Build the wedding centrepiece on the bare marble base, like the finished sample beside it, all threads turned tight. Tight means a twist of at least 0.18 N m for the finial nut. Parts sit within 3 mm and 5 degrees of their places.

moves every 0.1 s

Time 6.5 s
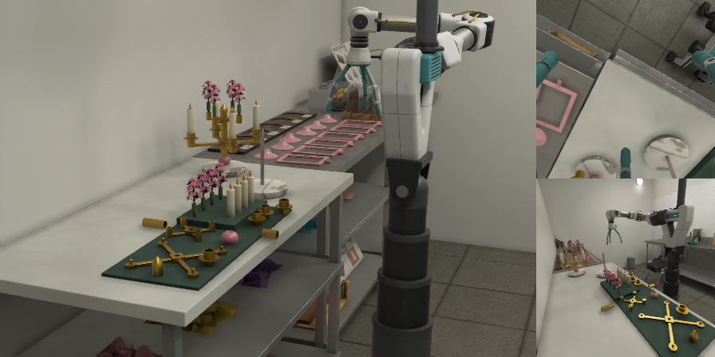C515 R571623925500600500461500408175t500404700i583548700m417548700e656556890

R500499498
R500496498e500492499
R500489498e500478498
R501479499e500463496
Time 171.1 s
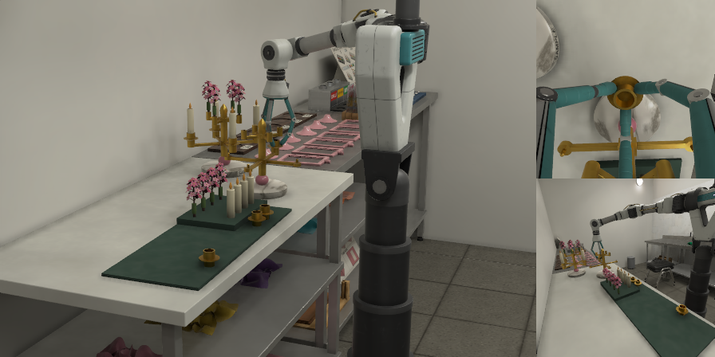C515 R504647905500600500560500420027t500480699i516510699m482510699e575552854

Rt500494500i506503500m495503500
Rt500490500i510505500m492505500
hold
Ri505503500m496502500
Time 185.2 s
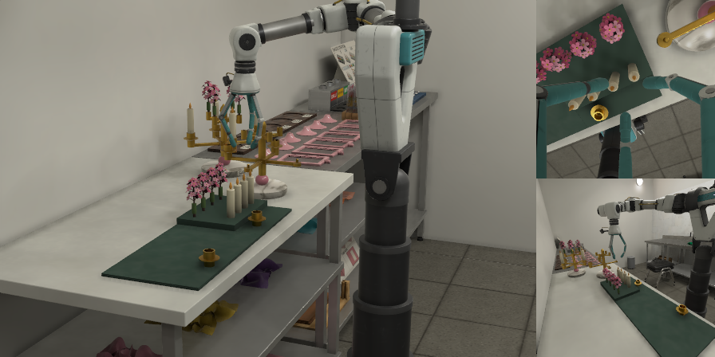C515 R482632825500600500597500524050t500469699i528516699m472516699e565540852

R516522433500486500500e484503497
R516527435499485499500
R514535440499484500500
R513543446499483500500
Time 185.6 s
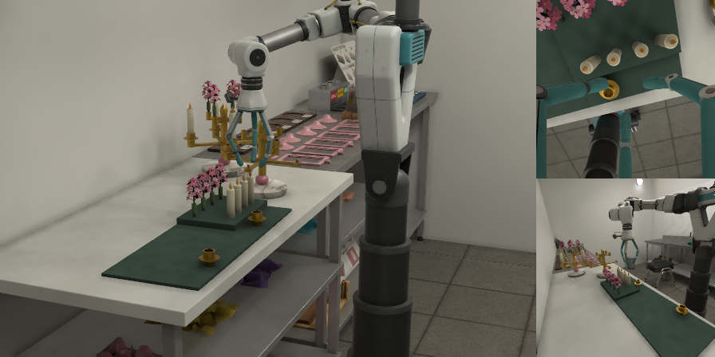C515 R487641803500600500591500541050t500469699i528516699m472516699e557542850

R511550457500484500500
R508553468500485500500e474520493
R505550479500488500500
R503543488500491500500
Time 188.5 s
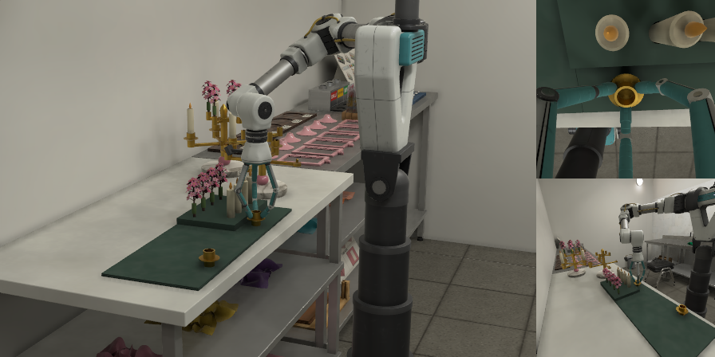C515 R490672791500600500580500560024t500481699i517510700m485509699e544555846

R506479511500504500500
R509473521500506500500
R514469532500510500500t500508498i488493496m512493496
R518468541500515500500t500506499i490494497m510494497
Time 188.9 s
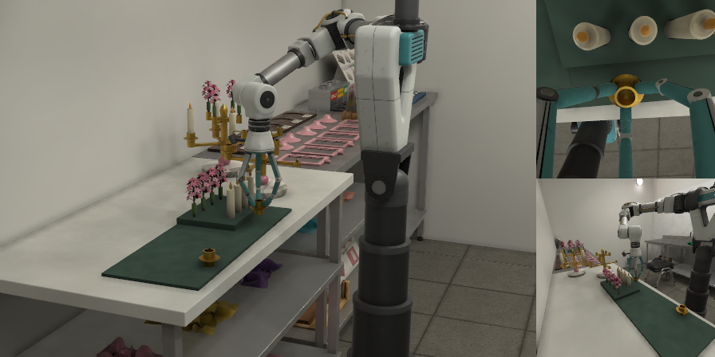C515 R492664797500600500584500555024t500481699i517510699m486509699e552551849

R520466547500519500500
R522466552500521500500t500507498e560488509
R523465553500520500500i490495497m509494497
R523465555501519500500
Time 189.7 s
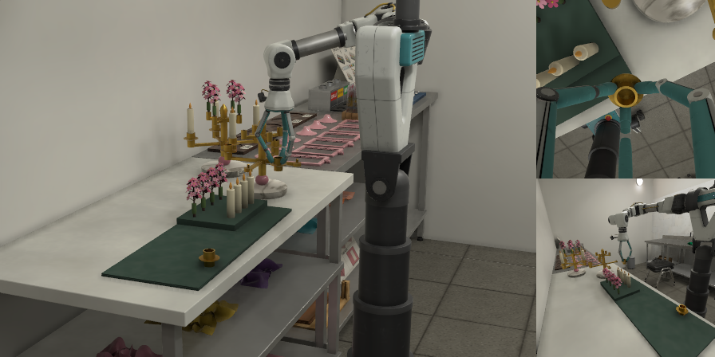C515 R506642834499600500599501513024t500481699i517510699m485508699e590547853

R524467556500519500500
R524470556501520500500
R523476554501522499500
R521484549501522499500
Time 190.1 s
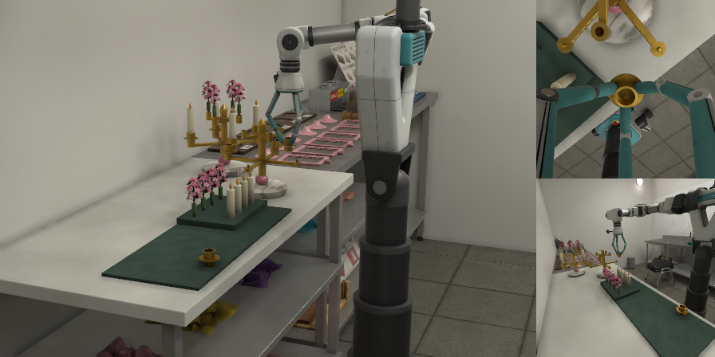C515 R513633850499600500600501494024t500481699i517510699m485508699e603549852

R518498542501522500500
R515513534501520500500
R511524525501517500500
R507527514500512500500i490493496m510495497
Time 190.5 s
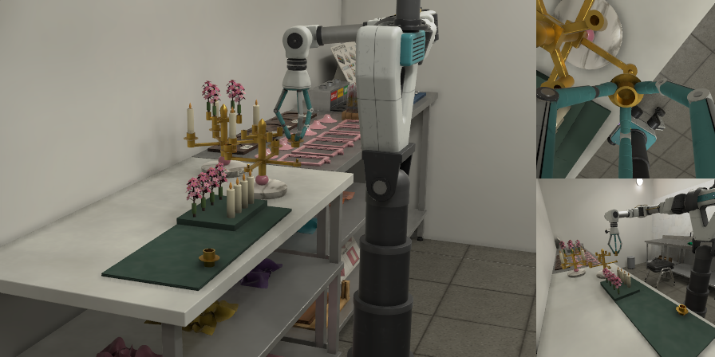C515 R519635866500600500595500467024t500481699i517510699m485508699e607551851

R503523506500508500500
hold
hold
hold
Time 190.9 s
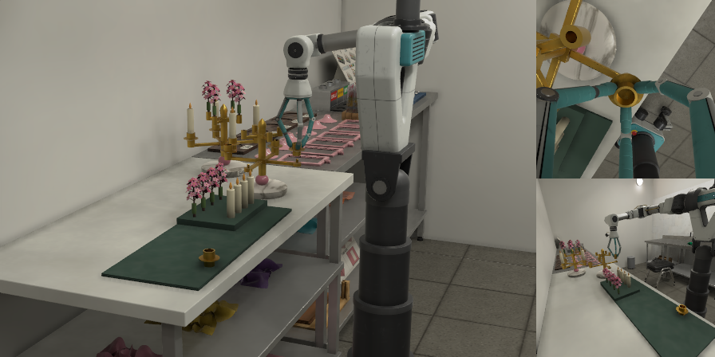C515 R520641868500600500592500461024t500481699i517509699m486509699e606551851

R501499498501500500500
hold
hold
R501501499i490495497m509494497
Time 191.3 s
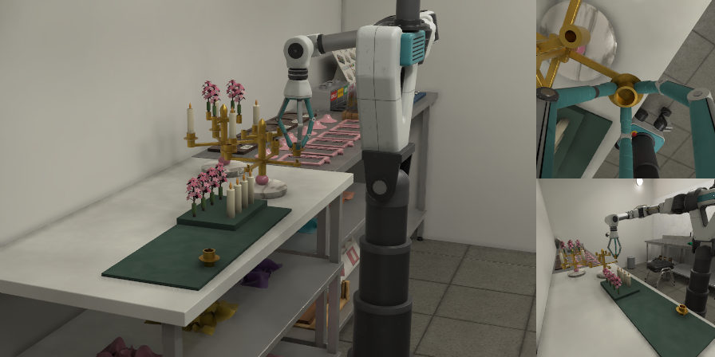C515 R520641868500600500592500461024t500481699i517509699m486509699e606551851

R501503499
R502507499
R501510499
R501512499e496498502
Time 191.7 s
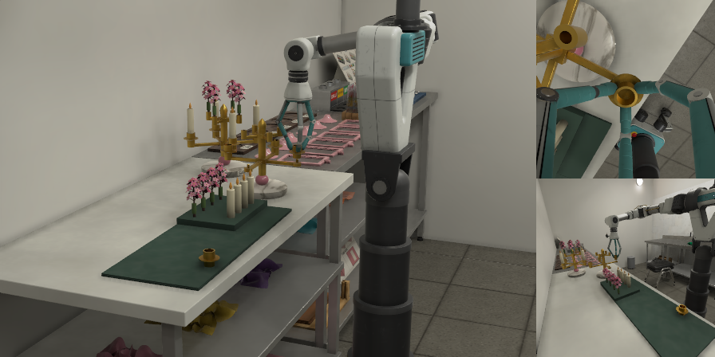C515 R520644868500600501592500461024t500481699i517509699m485509700e606552851

R500512499500500500500
hold
hold
R501500498
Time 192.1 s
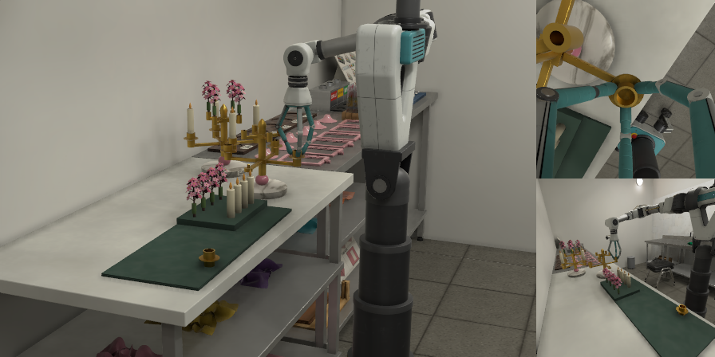C515 R520647868500600500592500461024t500481699i517510699m485509700e605551851

hold
hold
R501499499t500503499i495497498m505497498
Rt500500501i500500501m500500501
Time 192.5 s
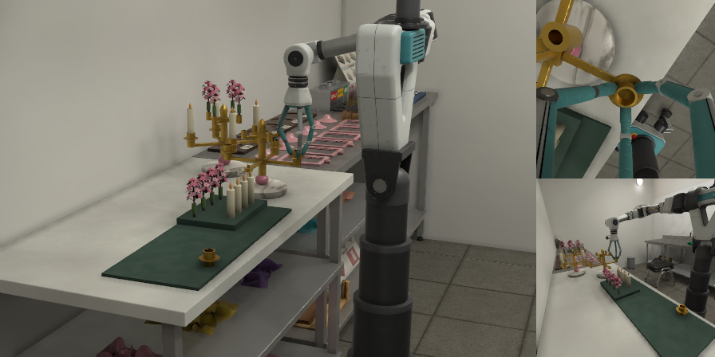C515 R520647868500600500592500461025t500481699i517510699m485509700e605551851

Rt500499500i501500500m499500500
Rt500499500i501501500m499501500
Rt500498499i502501499m499501499
Rt500497500i503501500m498501500
Rt500492500i507504500m491505500
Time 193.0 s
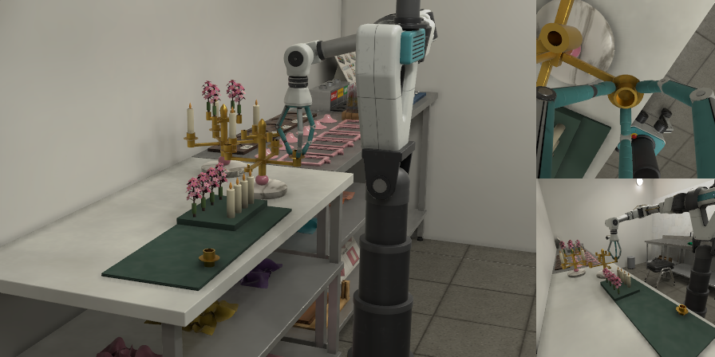C515 R520647868500600500592500461031t500478699i519511699m482510700e605551851

Rt500491500i508505500m490506500
hold
Rt500497500
hold
hold
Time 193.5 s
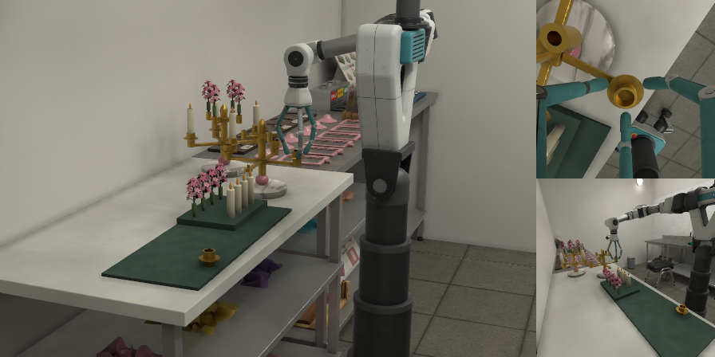C515 R520647868500600500592500461051t500468699i527516699m472516700e605551851

R500492498
R500480498500499500500
R499465494500498500500
R496451487500496500500
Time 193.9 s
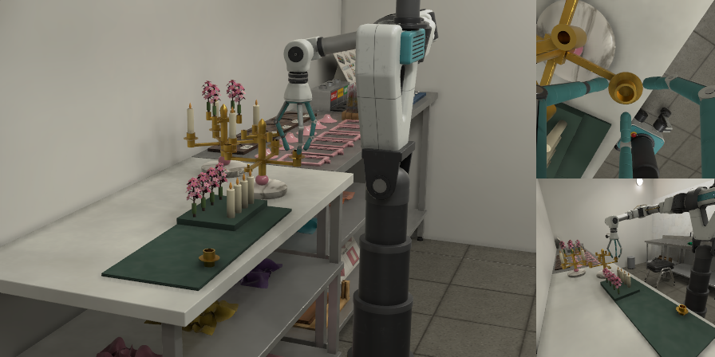C515 R520644868500600500592500461051t500468699i527516699m472516700e606551851

R491449473500494500500
R485456459500493500500
R480470446500492500500
R477485438500492499500
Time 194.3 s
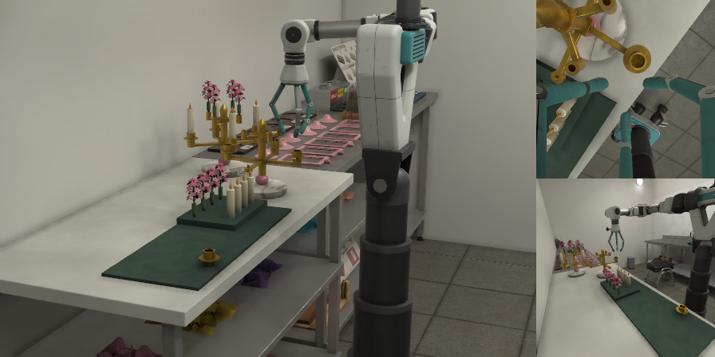C515 R516628857499600501595501468051t500468699i527516699m472516700e605549851

R476498434499493499500
R476508433499494500500
R476513433499494500500e464487504
R476515433500494500500
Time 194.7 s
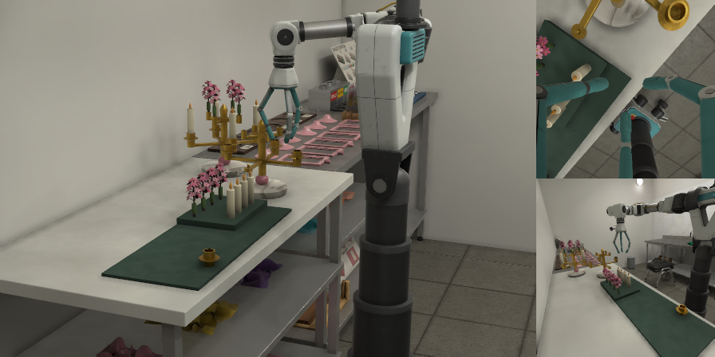C515 R508629835500600500597500476051t500468699i527516699m472516700e594547853

R476515434500495500500
R476515434500495500500
R477516434499495500500e446493498
R476516433499494501500e441494494
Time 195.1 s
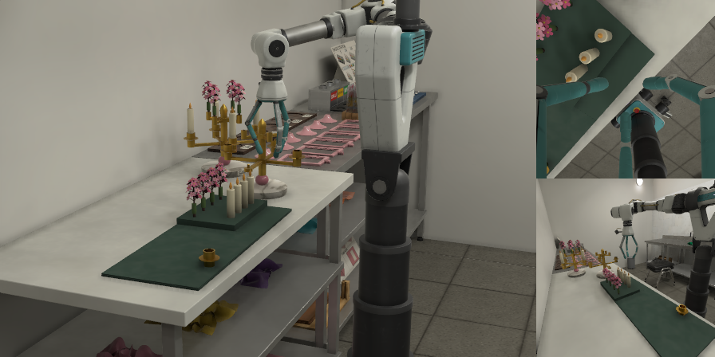C515 R499635813500600501598500482051t500468699i527516699m472516700e575542853

R476516433499494500500
R476516433499494500500
R476516434499495500500
R476516434500495501500
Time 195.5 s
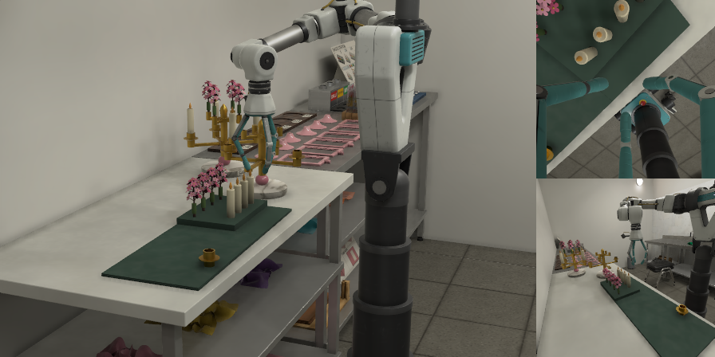C515 R491640792501600500599499489051t500468699i527516699m472516700e552541849

R477516434500495501500e436506474
R476516433500494501500e435505468
R476516433499494501500
R476516434499495500500
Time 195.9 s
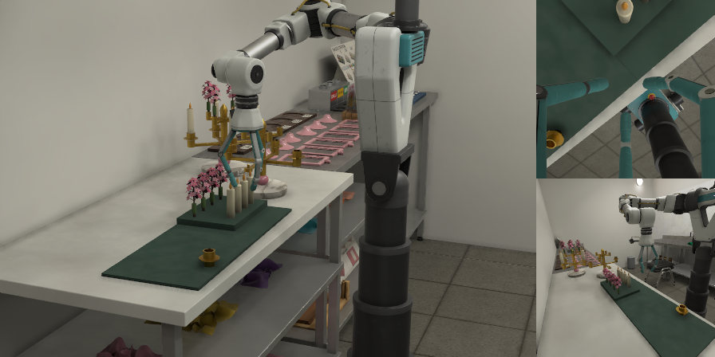C515 R483646770500600501600500495051t500468699i527516699m472516700e529543838

R476516434499495500500
R476515434500495501500
R476516433500494501500e450515452
R477516433500494501500e454514449
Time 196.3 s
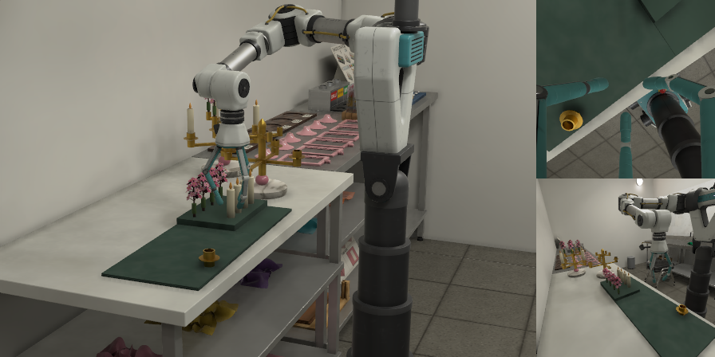C515 R475652748500600501600500501051t500468699i527516699m472516700e510548822

R477517434500494501500
R477518434500493501500
R477518438499494501500
R480519444499495500500
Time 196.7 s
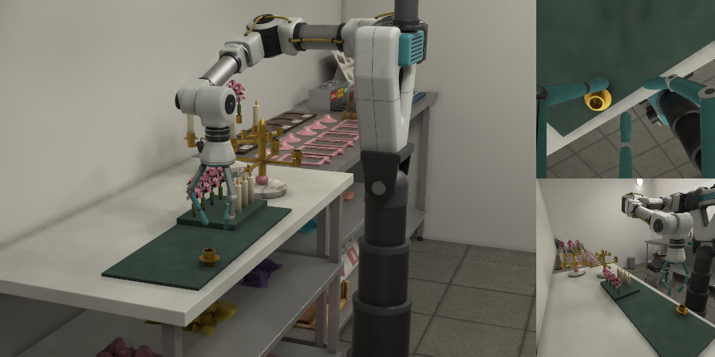C515 R467658727500600501600500509051t500468699i527516699m472516700e497554803

R484519456
R490519470500498501500
R495516483500498501500
hold
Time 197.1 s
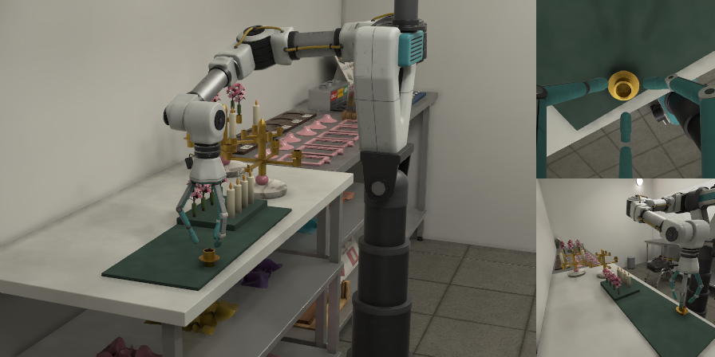C515 R463664715500600500599499512051t500468699i527516699m472516700e492559792

hold
R500500498
hold
hold
R501505498t500502501i498499501m503498500
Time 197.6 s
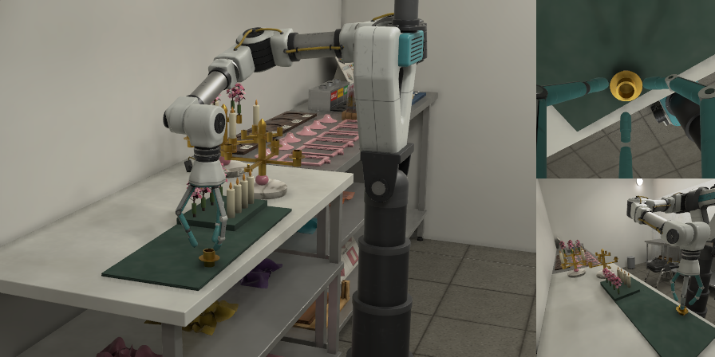C515 R463666714500600500599500512051t500468699i527516699m472516700e492560791

R501510499t500504500i496498500m505497499
R501514499t500505500i496497500m505497500
R501514499t500505500i495497500m504497500
R501512499t500505500i496497500m504498500
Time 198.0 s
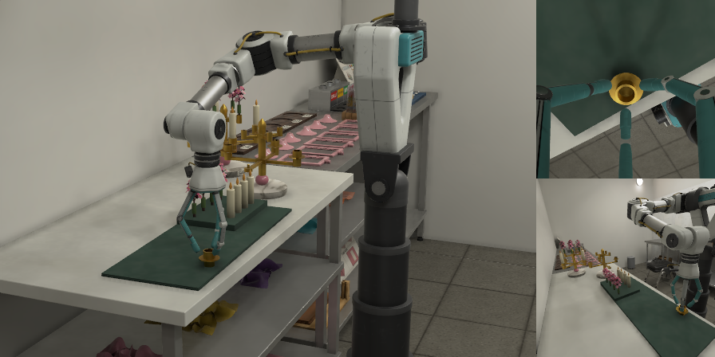C515 R463669714500600500599500512039t500474699i523513700m478513700e492563791

R501509499t500505500i496498500m504498500
Rt500505500i495498500m504498500
Rt500505500i496498500m504498500
Rt500505500i496497500m504497500
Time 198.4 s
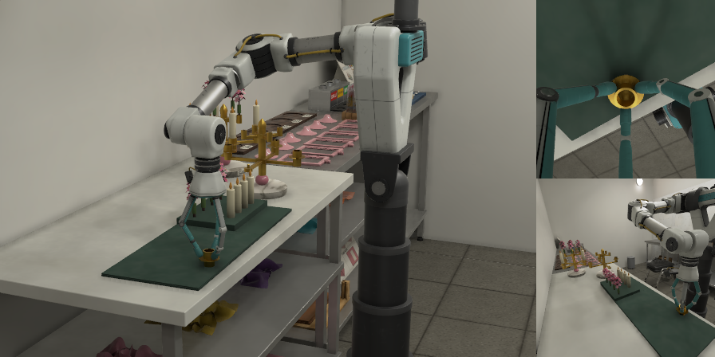C515 R463672714500600500599500512028t500480699i518510700m482510699e492564790

Rt500501500i499499500m501499500
Rt500504499i493496498m506496498
Rt500508497i488493496m512493496
Rt500511496i485492494m514492494
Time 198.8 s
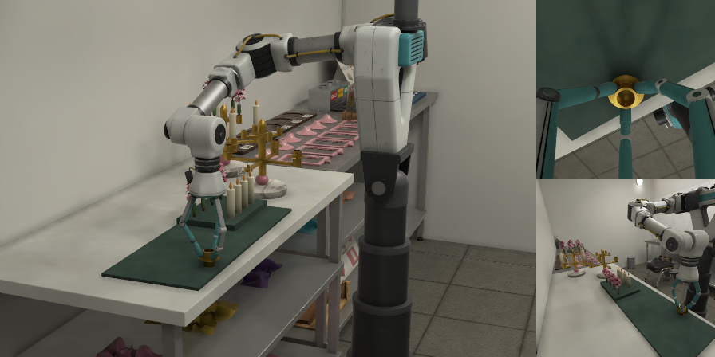C515 R463672714500600500599500512024t500482699i516509700m484509700e492564790

R501497499
R501487499m513492495
R501473501
R502458507e503471514
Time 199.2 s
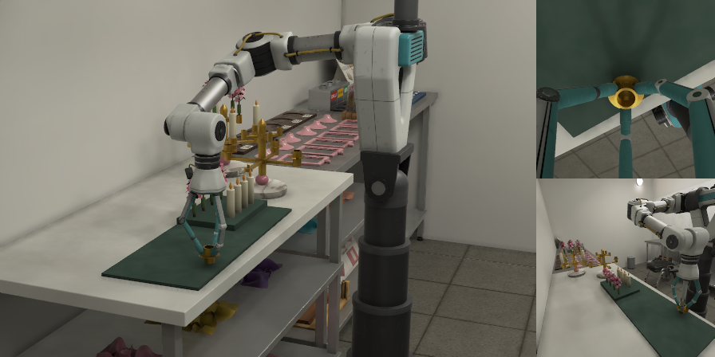C515 R463669714500600500599500512023t500483699i516509699m484509699e492562791

R503448516
R505445529
R507450541
R509458552
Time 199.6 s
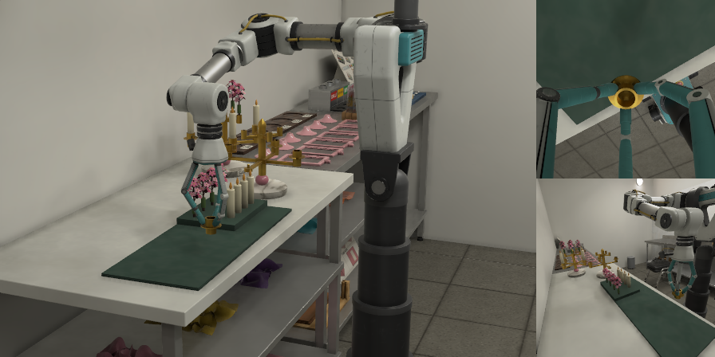C515 R464652723500600500599500512023t500482699i516509699m484509699e495550801

R510467558
R511476563
R511483565
R511487567
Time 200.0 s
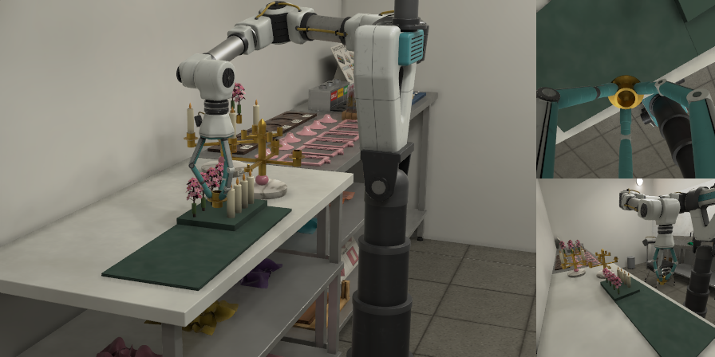C515 R466643741499600500599501512023t500483699i516509699m484509699e507544819

R512489567e547492546
R512489567e550493544
R512489567e552494541
R512489567e553495537
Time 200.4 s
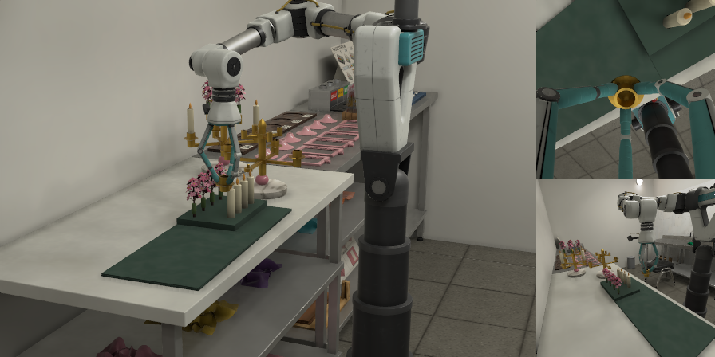C515 R470639767500600500599500512023t500483699i516509699m484509699e523542834

R511489568
R511489568
R511489567
R512489567
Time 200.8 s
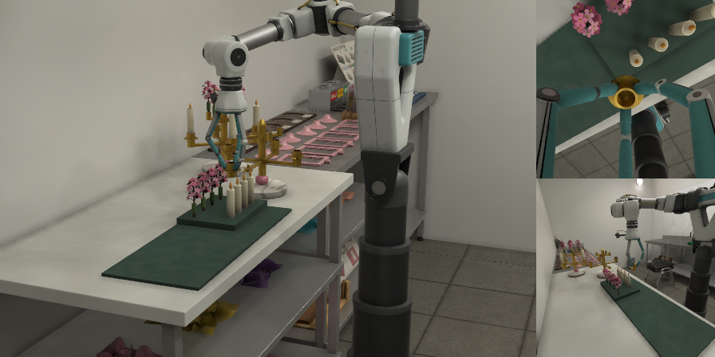C515 R474636790500600500599500512023t500483699i516509699m484509699e540541844

R512489567e549501519
R512489567e547501516
R511490568e544500513
R512490568e540501510
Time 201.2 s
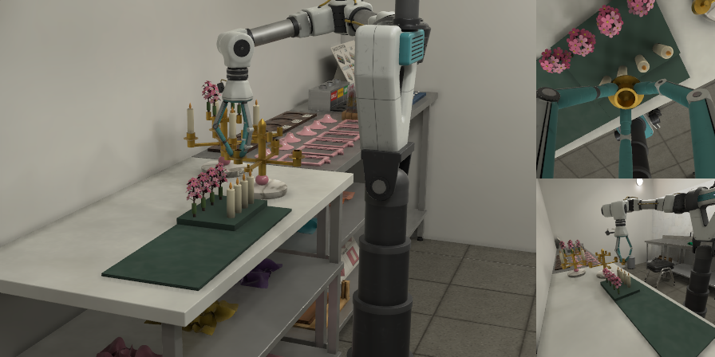C515 R477633813500600500599500512023t500483699i516509699m484509699e556541850

R511491568t500509497m514493495
R511494567
R512500566
R511509561
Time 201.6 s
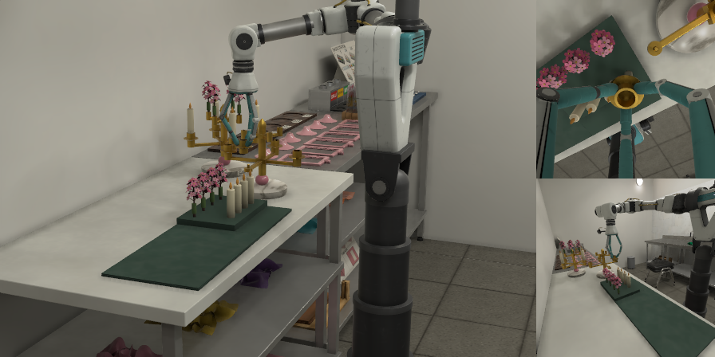C515 R480631836500600500599500512023t500483699i516509699m484510699e567543852

R510519552
R506525535501500501500
R504526519
R502518507
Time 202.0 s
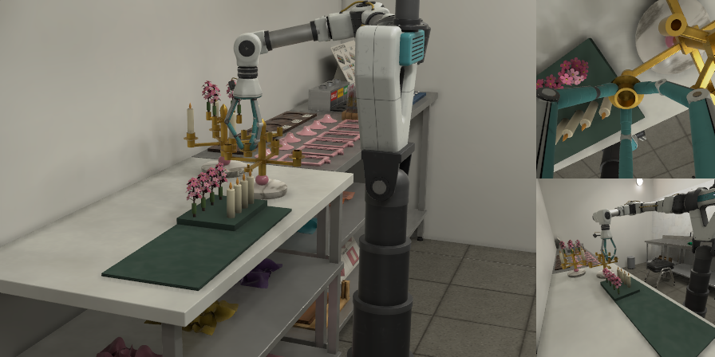C515 R483639851500600500599500512023t500483699i516509699m484510699e570546853

hold
hold
hold
Ri485493495
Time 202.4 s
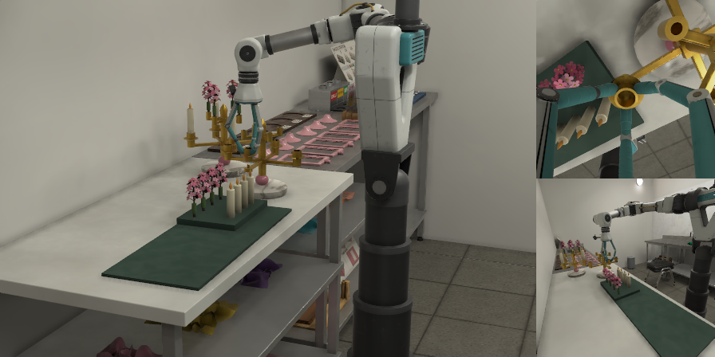C515 R483641851499600500599501512023t500483699i516509699m484510699e570547853

hold
R500500498501500499500
R500502498501500498500e493497499
R500505498
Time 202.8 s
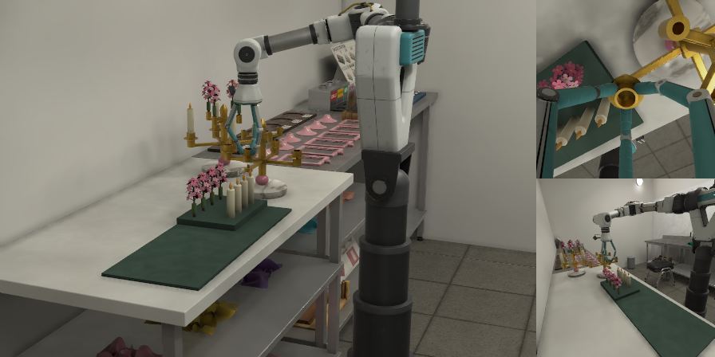C515 R483642851500600501599500512023t500483699i516510699m484510699e569547853

R500508498
R501511498
R501512498
R500510499501500500500
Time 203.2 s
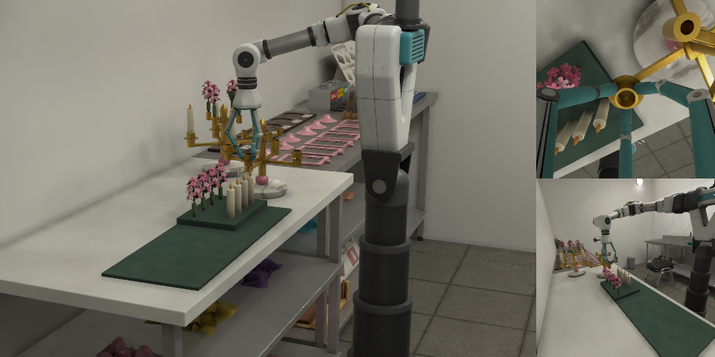C515 R483646851501600501599499512023t500483699i516510699m484510699e568547853

hold
R501502498
hold
hold
